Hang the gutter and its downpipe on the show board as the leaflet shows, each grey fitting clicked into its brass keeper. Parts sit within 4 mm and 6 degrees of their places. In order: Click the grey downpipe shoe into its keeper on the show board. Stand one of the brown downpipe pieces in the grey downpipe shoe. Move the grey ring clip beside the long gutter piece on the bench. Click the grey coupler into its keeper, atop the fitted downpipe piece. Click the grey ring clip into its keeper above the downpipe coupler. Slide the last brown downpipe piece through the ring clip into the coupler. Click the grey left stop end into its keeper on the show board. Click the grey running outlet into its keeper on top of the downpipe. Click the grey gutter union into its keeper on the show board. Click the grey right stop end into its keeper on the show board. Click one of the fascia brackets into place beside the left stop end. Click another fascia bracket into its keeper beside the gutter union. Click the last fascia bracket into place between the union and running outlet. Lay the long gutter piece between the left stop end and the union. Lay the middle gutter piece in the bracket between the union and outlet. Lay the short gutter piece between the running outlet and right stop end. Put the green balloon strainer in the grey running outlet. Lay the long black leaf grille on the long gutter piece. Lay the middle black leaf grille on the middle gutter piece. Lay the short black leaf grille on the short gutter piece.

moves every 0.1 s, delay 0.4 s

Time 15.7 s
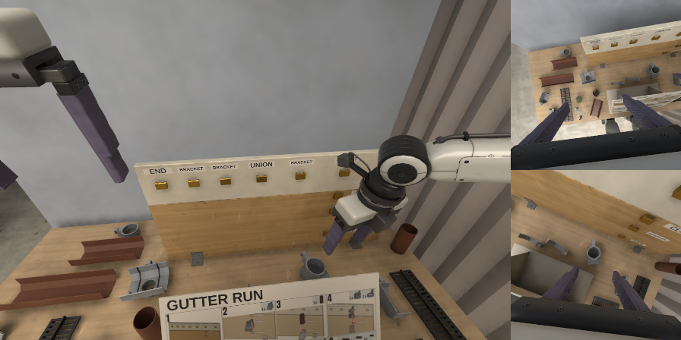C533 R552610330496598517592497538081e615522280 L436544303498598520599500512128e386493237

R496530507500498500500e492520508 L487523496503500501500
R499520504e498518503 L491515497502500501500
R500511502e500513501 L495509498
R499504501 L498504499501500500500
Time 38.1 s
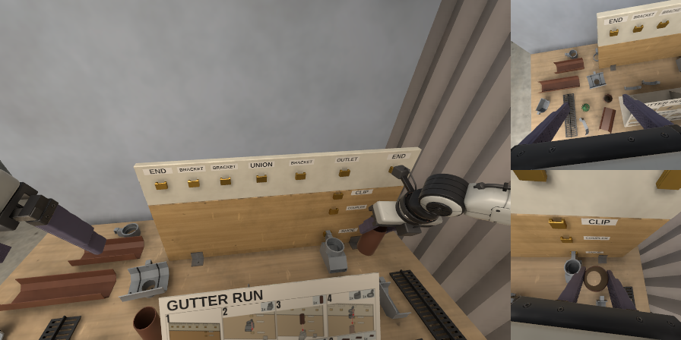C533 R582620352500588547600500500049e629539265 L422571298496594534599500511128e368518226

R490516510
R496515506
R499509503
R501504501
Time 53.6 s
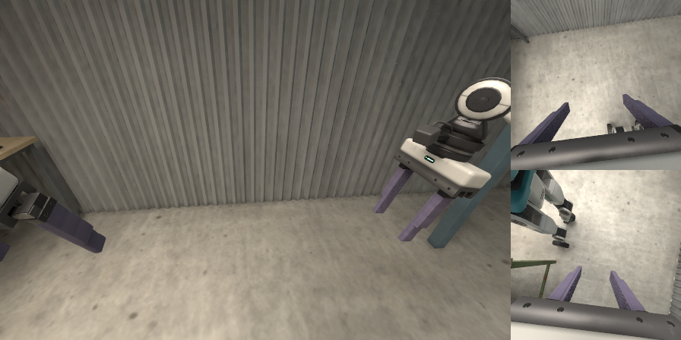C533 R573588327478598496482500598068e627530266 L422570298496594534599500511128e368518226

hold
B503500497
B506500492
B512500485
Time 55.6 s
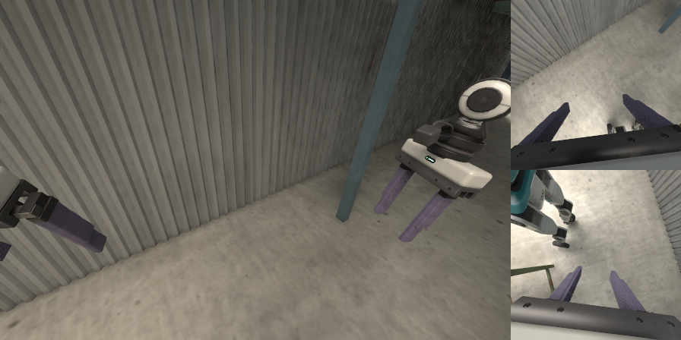C533 R574588327478598496483500599068e628530266 L422570298496594534599500511128e369518226

B564495418
B563496420
B562496422
B561496424
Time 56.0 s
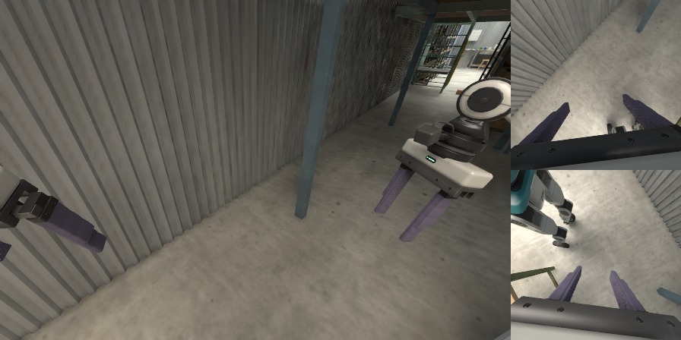C533 R574588327478598496483500599068e626530266 L422570298496594534599500511128e369518218

L501500500 B558496427
B555496430
B551496434
B548497439
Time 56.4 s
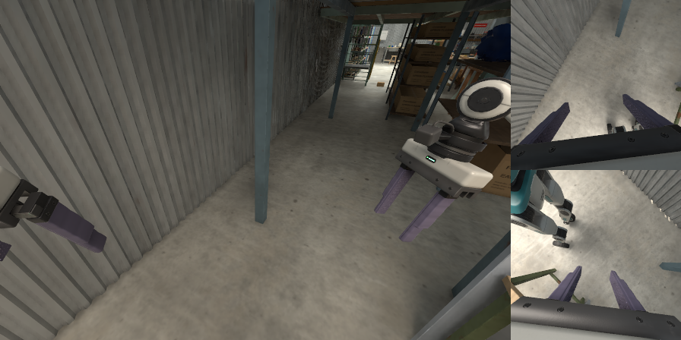C533 R574588327478598496483500599068e626530266 L422570298496594534599500511128e369518219

B544498445
B540499450
R499500500 B535499456
L500499499 B529499462
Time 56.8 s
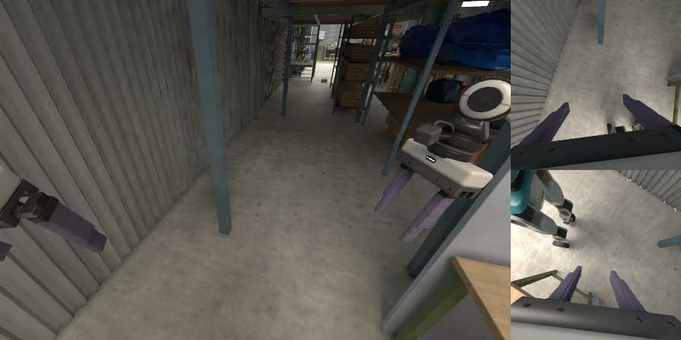C533 R574588327478597496483500599068e626530266 L422570298496594534599500511128e369518220

B524499469
B519499476
L499500499 B514500483
R499500500500499500500 L499500499500500500500 B508500490
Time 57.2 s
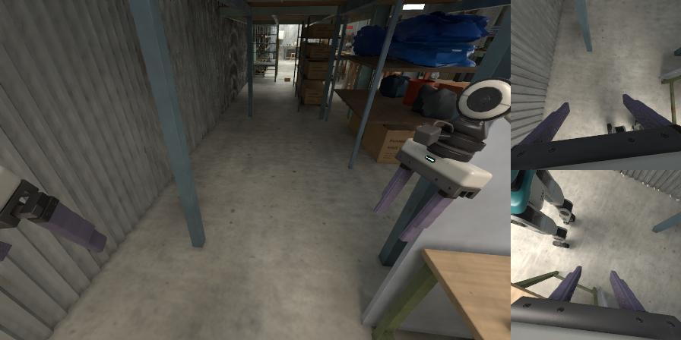C533 R574588327478597496483500599068e627530266 L422570298496594534599500511128e369518226

hold
hold
hold
hold
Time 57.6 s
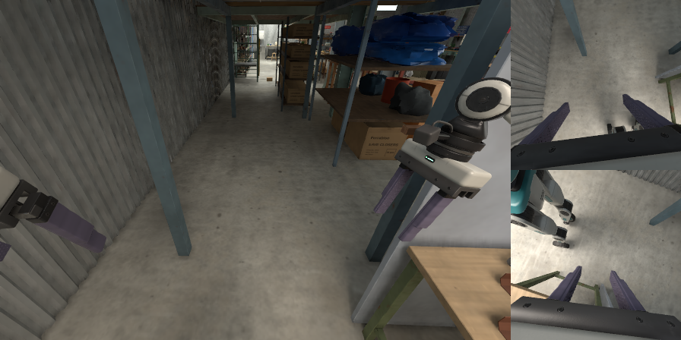C533 R573588327478597496483500599068e627530266 L422570298496594534599500511128e368518226

hold
B501500498
B508500491
B519500478
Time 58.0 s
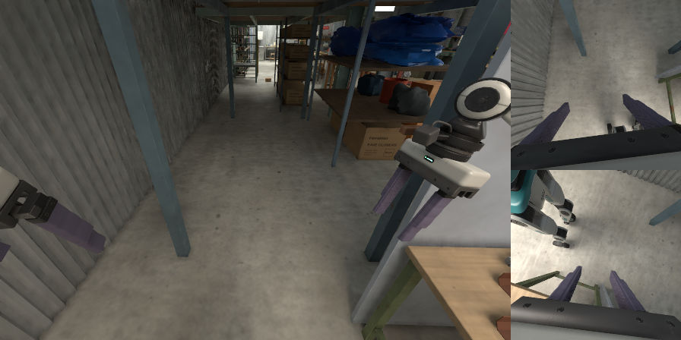C533 R573588327478597496482500598068e627530266 L422570298496594534599500511128e368518226

B531499464
R501502502 L501501503 B541498452
B549497442
L501500501 B555497434
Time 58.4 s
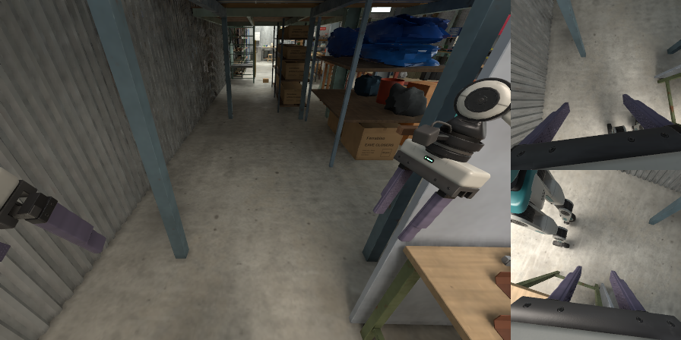C533 R573588328478598496482500598068e627530267 L422570298496594534599500511128e368518227

R501500500 B559496430
B560496428
L501500501 B559496429
B556496432
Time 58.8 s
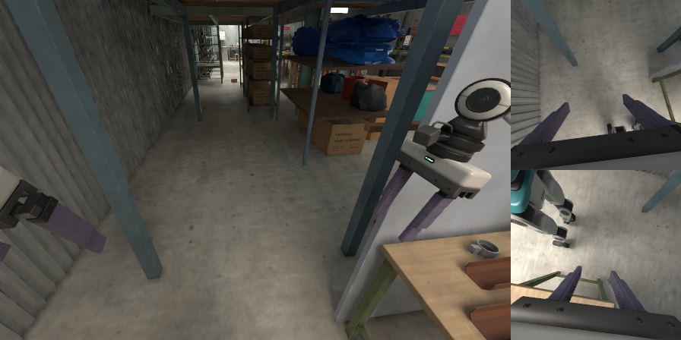C533 R573588327478598496482500598068e626530267 L422570298496594534599500511128e369518220

B551497438
B544498447
B535499459
B524499471
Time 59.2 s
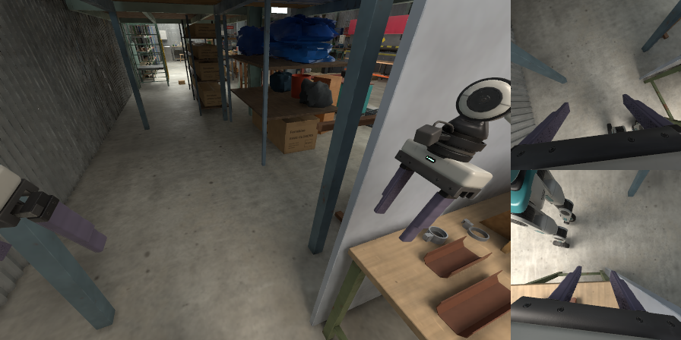C533 R574588327478597496482500598068e626530266 L422570298496594534599500511128e369518219

R499500499 B512499485
R499499500 L499499497 B506500494
R499499499 B510500492
B522500483
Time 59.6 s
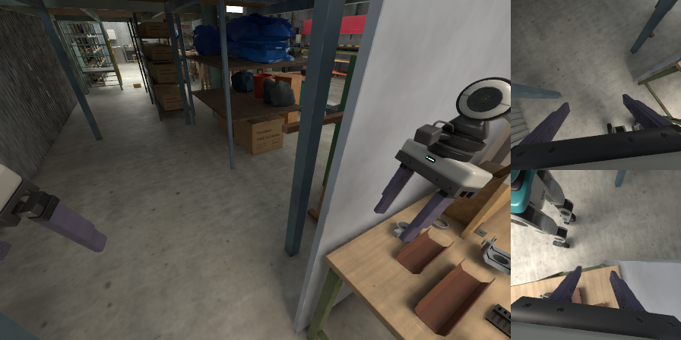C533 R574588327478597496482500598068e627530265 L422570298496594534599500512128e369517226

B534499474
R501502503 B545499466
B553498459
R501500500 L501501501 B559498454
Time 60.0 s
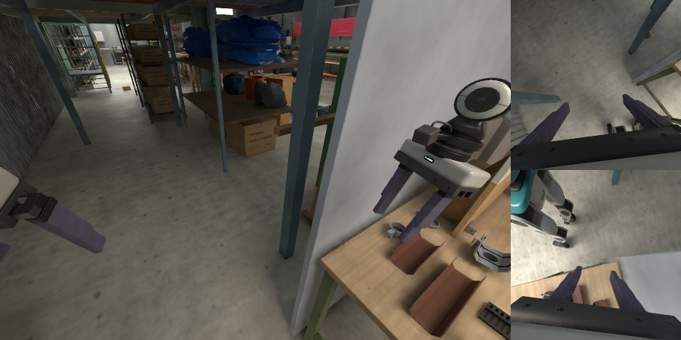C533 R573588328478598496482500598068e627530267 L422570298496594534599500511128e369518225

B563497451
L501500501 B564497450
B563497450
B560497453
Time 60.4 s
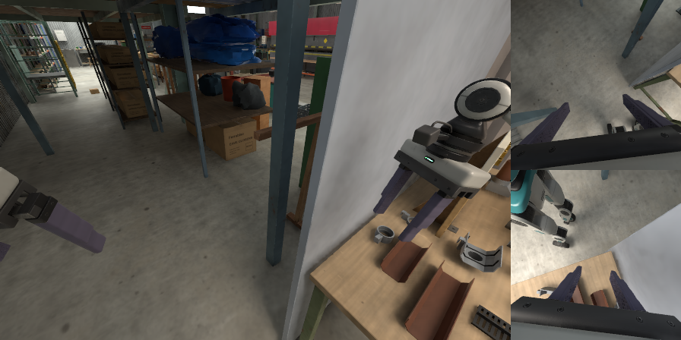C533 R573588327478598496482500598068e627530267 L422570298496594534599500511128e369518226

B555498457
B548498462
B539499469
B529499477
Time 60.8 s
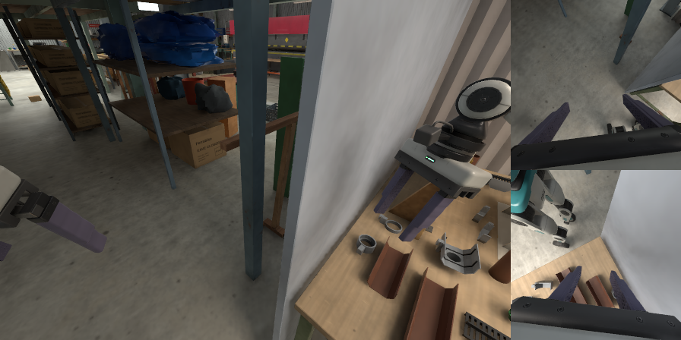C533 R574588327478597496482500598068e627530265 L422570298496594534599500511128e369518220

R499499499 L499499498 B518500486
hold
R499499499
hold
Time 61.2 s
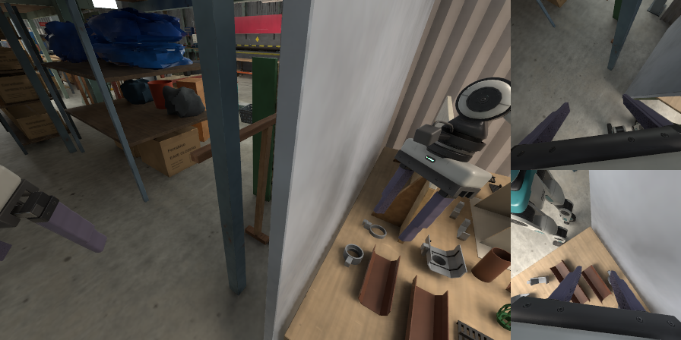C533 R574588327478597496482500598068e627530265 L422570298496594534599500511128e369518223

hold
hold
hold
hold
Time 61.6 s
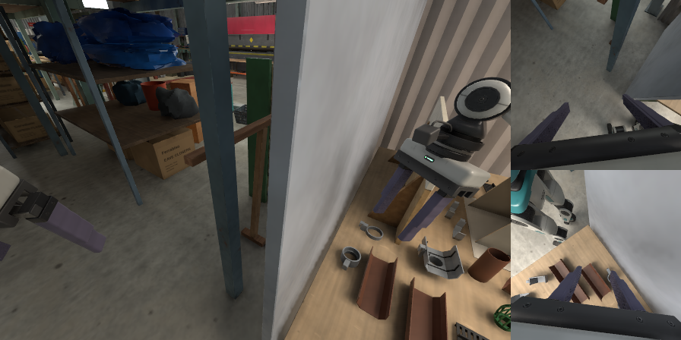C533 R573588327478597496482500598068e627530267 L422570298496594534599500511128e369518227

R503506505500508498540
R507514512501516495540
R511522518502525493540
R514527523503532492540
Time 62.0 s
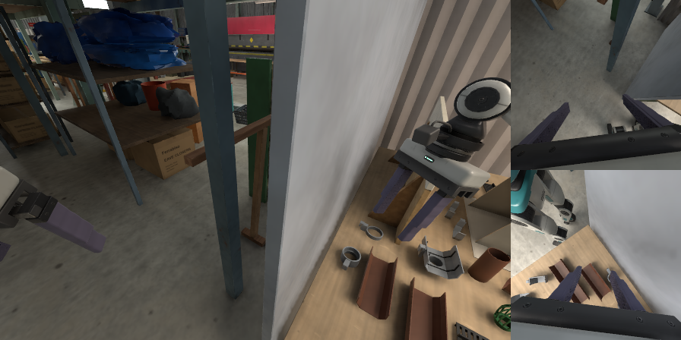C533 R573588327478597496482500598068e627530266 L422570298496594534599500511128e368518226

R516530526505537492540
R517532528506540493500e495501508
R517532528508540495500e495501508
R517531528510540496500
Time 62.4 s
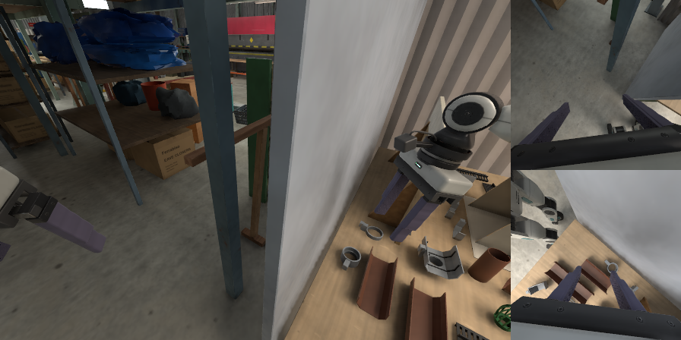C533 R577595333486599503512499599080e627530267 L422570298496594534599500511128e368518226

R517531527512540497500
R518531528513539498500
R517531528515538500500
R517531527517538501500e489511515
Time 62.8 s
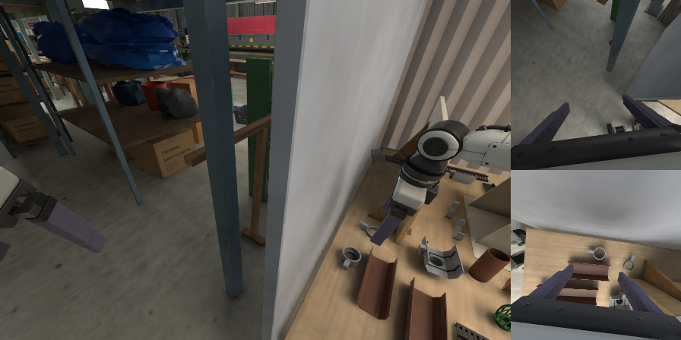C533 R583607344499599515559488580108e624531271 L422570298496594534599500511128e368518226

R517531527518538503500e488512515
R517530528520537504500e486517517
R517529527521534505500e486520516
R516528526521531506500
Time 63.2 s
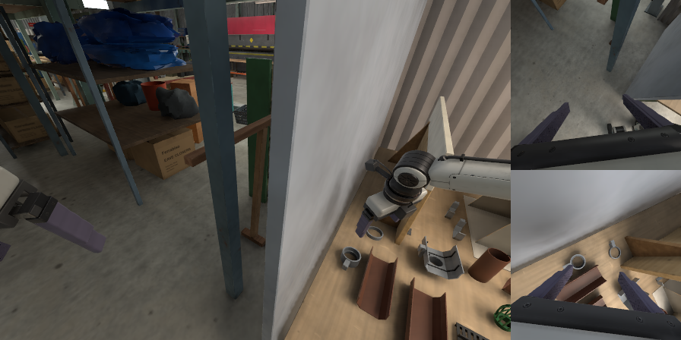C533 R592623358518593531594475522109e621536277 L422570298496594534599500511128e368518226

R515528524518526506500
R514526522515520505500
R513524519510513503500
R512520515506507502500
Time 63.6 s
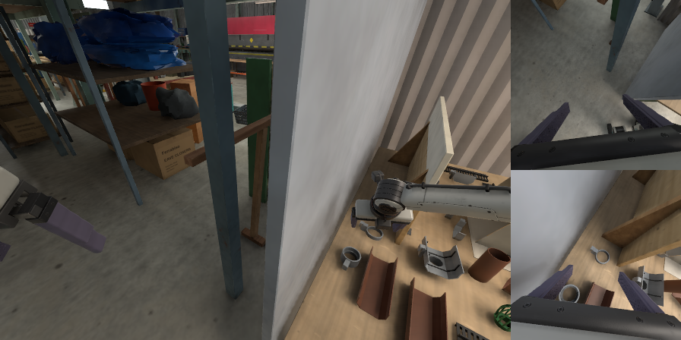C533 R599636370533584544592484463109e614542285 L422570298496594534599500511128e368517226

R509513510503503501500
R505508505
R502504503
R501502501
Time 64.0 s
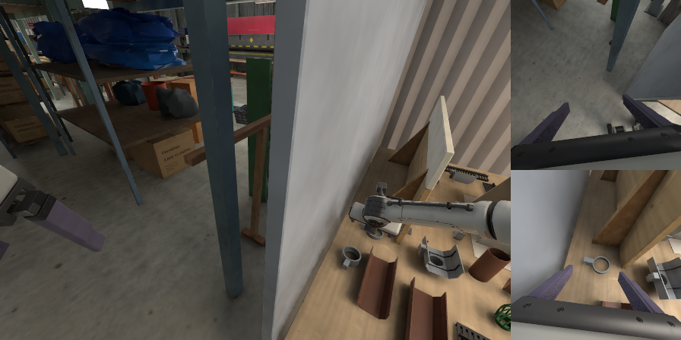C533 R605647379540577549579498439109e607553290 L422570298496594534599500511128e369518226

hold
R500500500
hold
hold
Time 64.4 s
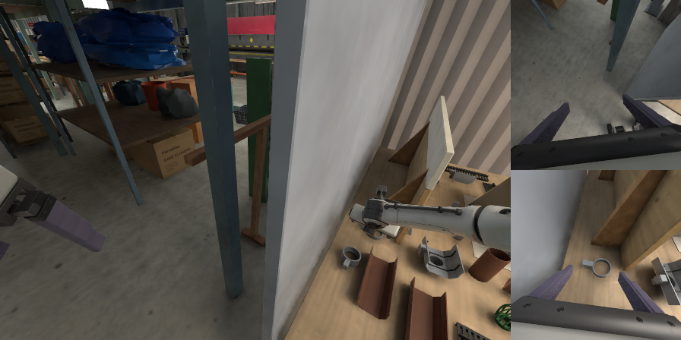C533 R607651381540577550578500437109e604556291 L422570298496594534599500511128e369518226

R506507504
R511513509
R512518512501500500500
R512520513
R510518512
R508514510
R505509506
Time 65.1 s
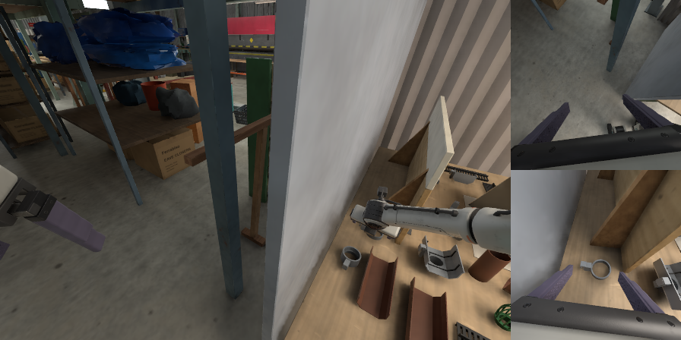C533 R609654383540577550578500437109e602559292 L422570298496594534599500511128e369518226

R502505503500500500460
R501503502500500500460
R501502501500500500460
R499501501500500500460
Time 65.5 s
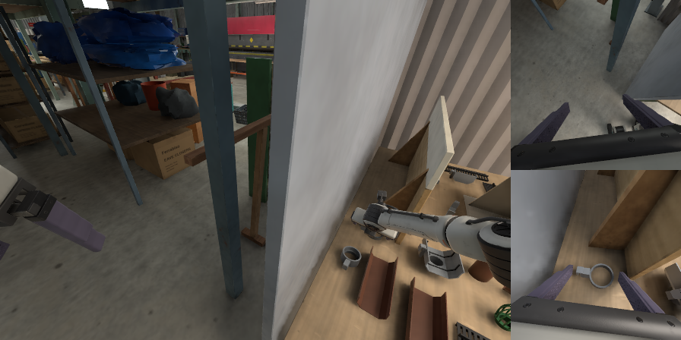C533 R614661389540577550578500437109e595567293 L422570298496594534599500511128e369518226

R500501500500500500490
R500501500500500500490
R500501500500500500490
hold
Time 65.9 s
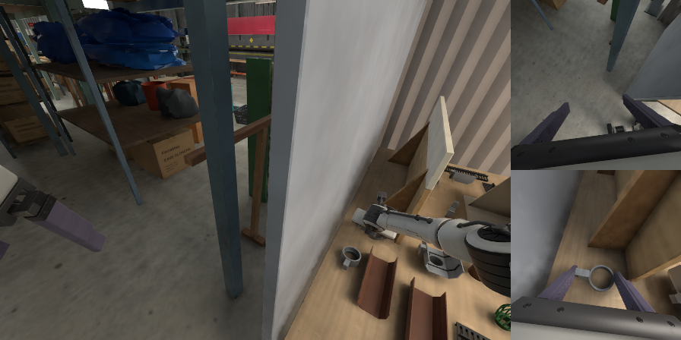C533 R615663390540577550578500437087e593569294 L422570298496594534599500511128e369518226

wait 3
R500488499e508487500
R500475498e517475499
R501466490500501500500
R501468477499503500500
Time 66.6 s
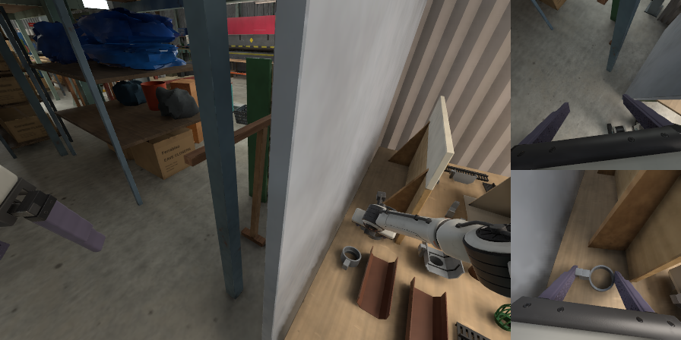C533 R615663390540576550578500437087e592569294 L422570298496594534599500511128e369518226

R501479463499506501500
R502491450499508501500
R504497443500508501500e532488474
R508498442500509501500e529490473
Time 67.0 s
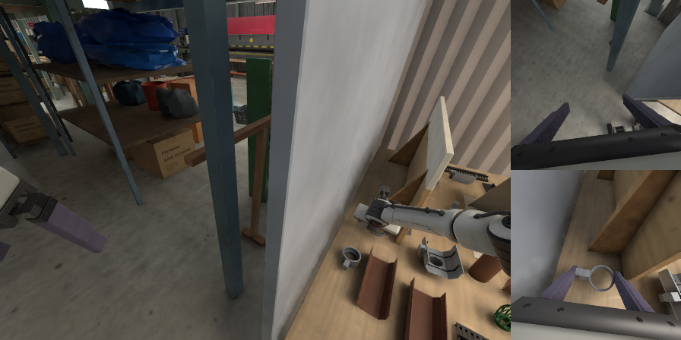C533 R614657389540576550578500437087e600561293 L422570298496594534599500511128e368518226

R514499442499510500500e526493472
R521500443499511500500e523495472
R528500447499511500500
R534500451499511500500
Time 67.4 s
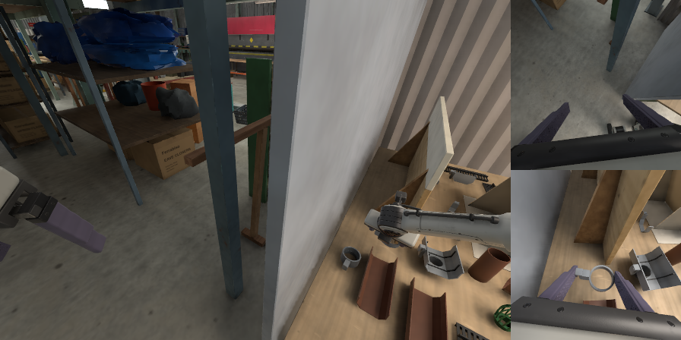C533 R615649367544577546571501430087e615553283 L422570298496594534599500511128e368518226

R540500456500511499500
R542500462500511499500
R539504470500509499500
R532508478500507499500
